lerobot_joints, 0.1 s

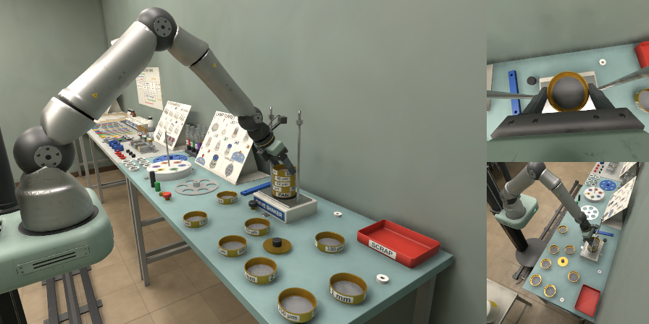R joints -3 42 -3 97 -9 6 13, 713 -1 157, 57 -4 -82, -6 -100 0, 79. Torso joints 579. Base. Camera 44 -810 500, 51 81 -29, 84 -54 -3
{"j1.pos": -2.8, "j2.pos": 41.9, "j3.pos": -2.7, "j4.pos": 97.2, "j5.pos": -9.2, "j6.pos": 6.2, "j7.pos": 13.4, "grip.pos": 72, "t1.pos": 579.0, "forward.pos": 0.0, "left.pos": 0.0, "turn_left.pos": 0.0}

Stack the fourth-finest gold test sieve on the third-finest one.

{"j1.pos": -3.0, "j2.pos": 41.9, "j3.pos": -2.9, "j4.pos": 97.3, "j5.pos": -9.2, "j6.pos": 6.0, "j7.pos": 13.5, "grip.pos": 86, "t1.pos": 578.9, "forward.pos": 0.0, "left.pos": 0.0, "turn_left.pos": 0.0}
